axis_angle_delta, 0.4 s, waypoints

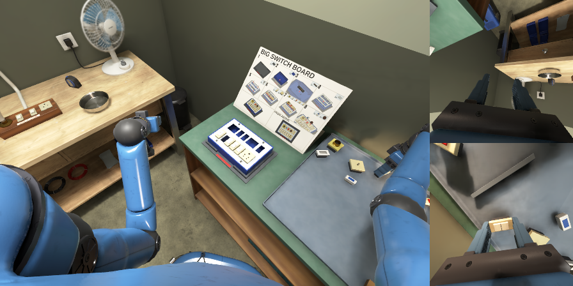R 593 -552 39, 0 0 -100, -57 82 0, 47. L 542 358 167, 75 23 -62, -30 95 0, 50. Base. Camera 103 15 702, 58 13 -80, 21 -98 0

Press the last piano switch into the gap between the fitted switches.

right position: 0.3 2.1 6.9; rotation: -0.52 -0.85 0.09 8.4; gripper: 3.7
left position: 0.0 0.0 0.0
base: 0.0 0.0 0.0
